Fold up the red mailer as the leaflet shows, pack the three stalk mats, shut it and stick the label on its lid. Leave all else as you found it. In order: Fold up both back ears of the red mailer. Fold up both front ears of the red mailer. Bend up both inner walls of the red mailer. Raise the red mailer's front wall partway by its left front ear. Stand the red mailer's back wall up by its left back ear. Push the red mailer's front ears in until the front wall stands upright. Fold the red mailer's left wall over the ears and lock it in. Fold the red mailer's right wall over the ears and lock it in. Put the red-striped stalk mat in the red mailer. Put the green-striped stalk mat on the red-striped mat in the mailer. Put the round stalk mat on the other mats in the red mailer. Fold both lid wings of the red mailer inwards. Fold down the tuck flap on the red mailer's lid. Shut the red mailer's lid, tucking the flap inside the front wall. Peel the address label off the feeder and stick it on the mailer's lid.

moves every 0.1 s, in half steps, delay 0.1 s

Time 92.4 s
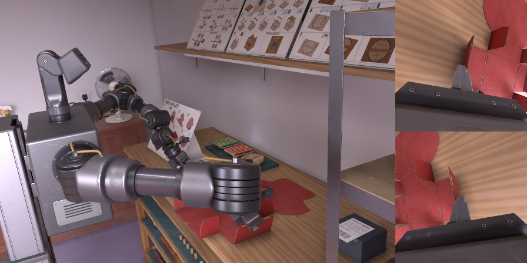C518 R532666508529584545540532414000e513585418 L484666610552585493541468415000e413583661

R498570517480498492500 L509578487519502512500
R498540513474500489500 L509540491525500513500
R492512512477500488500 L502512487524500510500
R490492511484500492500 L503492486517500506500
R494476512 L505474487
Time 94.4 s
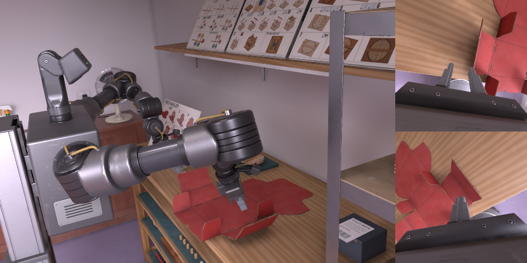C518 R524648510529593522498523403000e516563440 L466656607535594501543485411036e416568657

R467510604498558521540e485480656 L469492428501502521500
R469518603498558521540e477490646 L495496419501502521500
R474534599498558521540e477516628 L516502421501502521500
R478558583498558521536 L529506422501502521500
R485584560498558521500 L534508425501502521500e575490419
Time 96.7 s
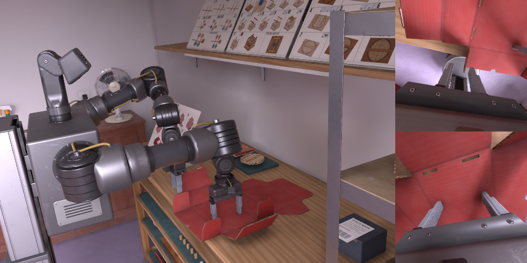C518 R513680549500600500410500457092e511585494 L468659572500600500543500410036e453562623

R500522500 L499476493
R500524500 L498482483500496500500
L499498475500492500500
L502516483498492499500
L503530495498496499492
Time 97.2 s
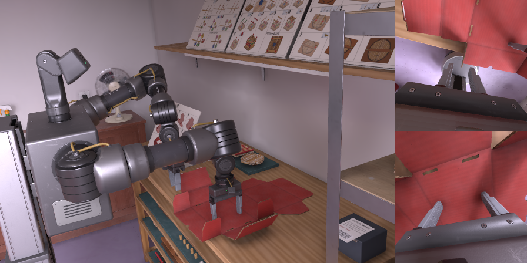C518 R513680549500600500410500457092e511586494 L467656568500600500546500411036e453560621

L502544501
L504550502500500500482
L504546502
L504536500
L503520499
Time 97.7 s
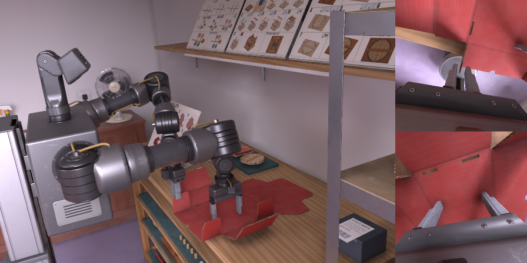C518 R513680549500600500410500457092e511586494 L467665567500600500547500412018e456569620

L504510500500500500482
L504504500
hold
hold
L504500505e500490496
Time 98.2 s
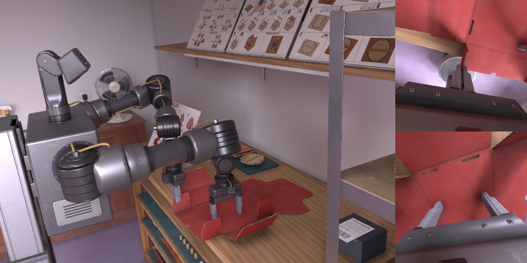C518 R513680549500600500410500457092e511586494 L468668567501600500547499412002e457571620

L512494508
L522486514
L538478522
L551476528
R499524497 L563482535
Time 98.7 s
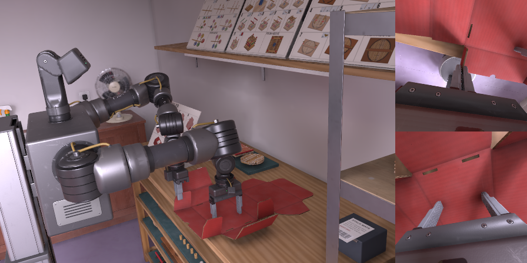C518 R513680550500600500409500458092e511586494 L471666568499600499547500412003e456568621

L572490539
L578508540
L578524540
L566540534
L552546529
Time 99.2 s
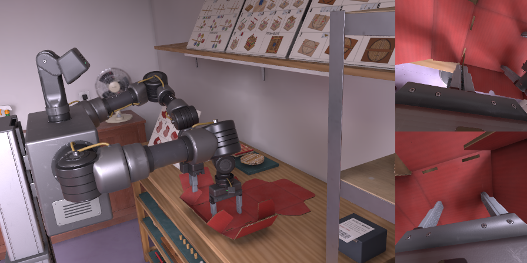C518 R513680550500600500409500458090e511586495 L486665577499600499547499412003e455568622

L537550519
L527550514
L512540506
L505530503500500500513
L500522500
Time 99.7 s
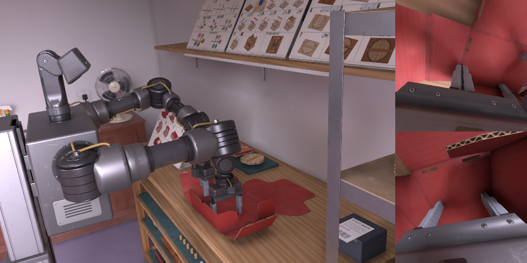C518 R513680550500600500409500458090e511586494 L495673582500600500547500412003e457574620

hold
L503508499501500498500
L504492500501500498520e500482496
L508450502e494456499
L518410509501500498500e485434503
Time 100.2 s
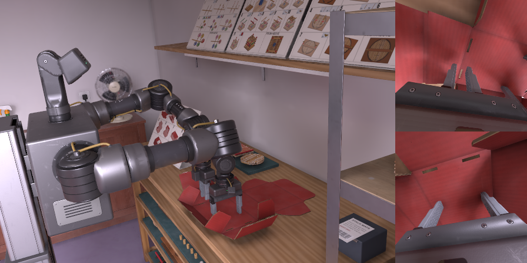C518 R513680550500600500409500458090e511586494 L494675581500600500547500412022e458575620

L545414526504500493500
L571450541506500488500
L589478550508500484500
L595494551512500481500
L596504549512500481500
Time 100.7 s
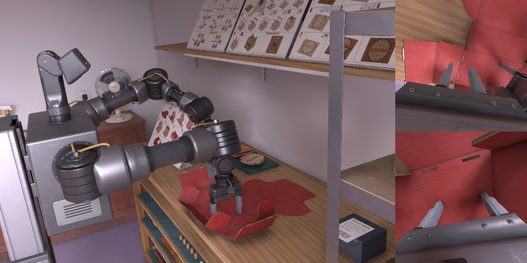C518 R513680550500600500409500458090e511586494 L507658589508600504547499412036e456564619

L590510548509500482500
L558508532506500488500
L524506515
hold
hold
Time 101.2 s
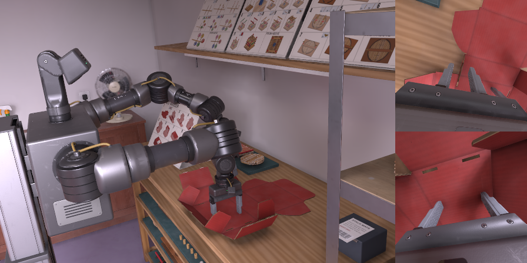C518 R513680550500600500409500458090e511586494 L524659598520597511547500412036e459567614

hold
hold
L503506499
hold
L504506500
hold
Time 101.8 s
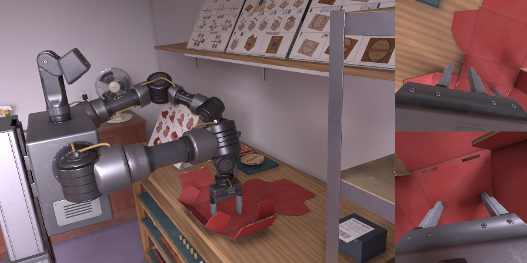C518 R513680550500600500409500458090e511586494 L524659598520597511547500412036e459568614

hold
hold
L504488500
L507476499
L512480499499504502500
L516496499499508502500
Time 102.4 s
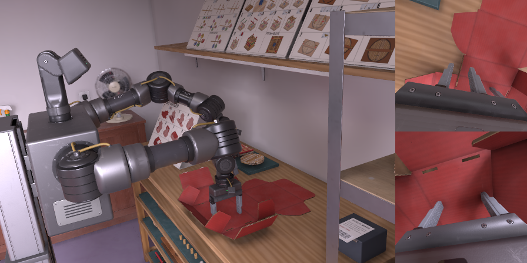C518 R513680550500600500409500458090e511586494 L524657598521597511547500412036e459566614

L513514500
L506530501500502500492
L502544501e509524496
L504552502500500500482e510528494
L504546500
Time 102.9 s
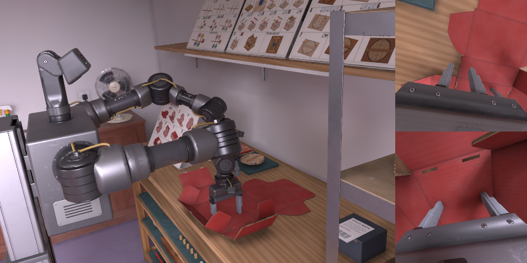C518 R513680550500600500409500458090e511586494 L526661597520597510544500410036e460569612

L504538497
L503524499
L503512499
hold
L503502499500500500482
